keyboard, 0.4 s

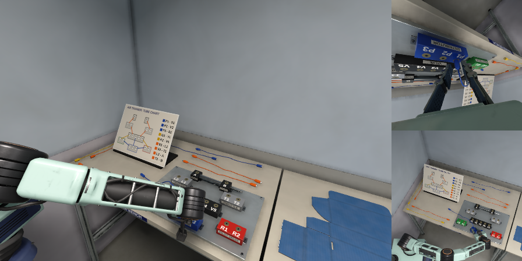R -53 536 539, -18 71 69, -97 1 -26, 28. Base. Camera 617, 1 39 92, 100 -2 0

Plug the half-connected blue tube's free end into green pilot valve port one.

> d21 r44 s9 k9 e12 l1
